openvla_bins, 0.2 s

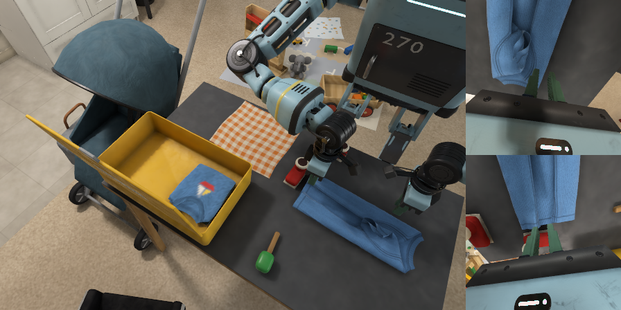R 236 66 846, -2 59 81, -53 68 -51, 18. L 453 142 791, -2 60 80, 52 -68 52, 18. Base. Camera 806, 0 -57 -82

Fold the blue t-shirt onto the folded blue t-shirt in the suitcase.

131 126 128 128 135 137 41 125 131 124 130 123 120 43 128 128 128
